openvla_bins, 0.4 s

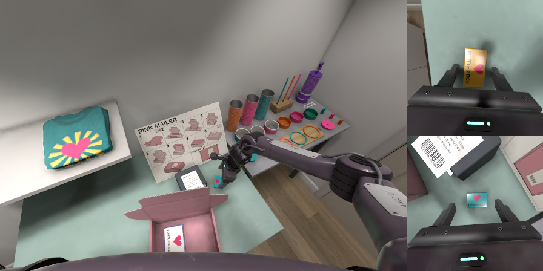R 82 192 808, -28 58 77, 7 -78 62, 86. L -548 609 561, -10 40 91, 93 -28 23, 71. Base. Camera 835, 0 -62 -78

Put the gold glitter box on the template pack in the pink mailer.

128 128 128 128 128 128 199 128 128 128 128 128 128 91 128 128 128
